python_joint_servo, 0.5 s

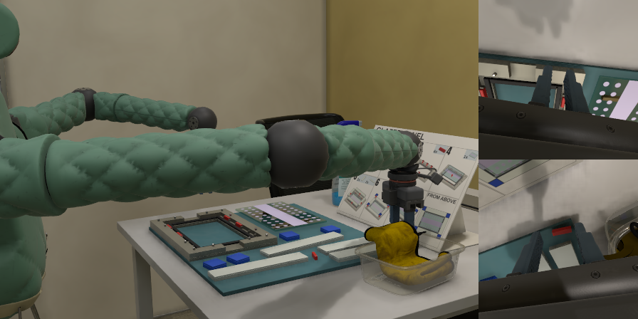R joints 95 22 -103 61 -81 82 -140, 1006 -129 49, 0 0 -100, -3 -100 0, 46. L joints 106 67 -107 123 94 -85 -34, 635 343 93, 0 0 -100, 100 2 0, 18. Torso joints 491. Camera 233 -1225 476, 31 94 -18, 95 -32 -3
right.servo_j([1.657, 0.382, -1.796, 1.072, -1.416, 1.432, -2.439])
right.gripper.move(0.046)
left.servo_j([1.853, 1.171, -1.863, 2.145, 1.640, -1.479, -0.593])
left.gripper.move(0.018)
torso.move(0.491)

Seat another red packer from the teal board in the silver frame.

right.servo_j([1.661, 0.383, -1.805, 1.077, -1.410, 1.424, -2.438])
left.servo_j([1.853, 1.170, -1.861, 2.121, 1.637, -1.485, -0.504])
torso.move(0.490)
